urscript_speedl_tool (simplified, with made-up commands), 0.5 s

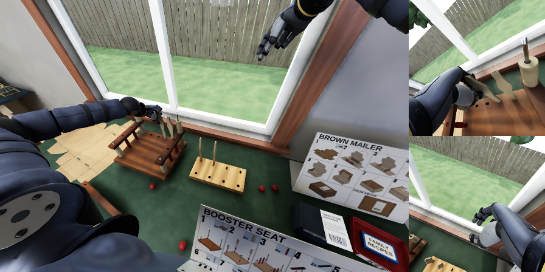R 181 130 491, -36 92 15, 31 -3 95, 26, tips 15 26 124, 24 67 125, 6 67 125, -10 40 66, -21 39 60. L -250 484 582, 7 99 11, -11 11 -99, 0, tips 18 -41 124, 23 -59 125, 7 -48 124, -10 -43 57, -22 -41 52. Base. Head 24 46. Camera 681, 0 71 70, 100 0 0

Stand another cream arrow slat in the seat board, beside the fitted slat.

right: speedl(in_tool([0.000, 0.000, 0.000, 0.00, 0.00, 0.00]), a=5)
right: rq_move(186)
right: set_thumb([0.000, 0.000, 0.000])
right: set_index([0.000, 0.000, 0.000])
right: set_middle([0.000, 0.000, 0.000])
right: set_ring([0.000, 0.000, 0.000])
right: set_little([0.000, 0.000, 0.000])
left: speedl(in_tool([-0.001, 0.001, 0.015, 0.00, 0.00, 0.00]), a=5)
left: rq_move(255)
left: set_thumb([0.000, 0.000, 0.000])
left: set_index([0.000, 0.000, 0.000])
left: set_middle([0.000, 0.000, 0.000])
left: set_ring([0.000, 0.000, 0.000])
left: set_little([0.000, 0.000, 0.000])
set_base([0.000, 0.000, 0.000])
set_head([0.00, 0.00])
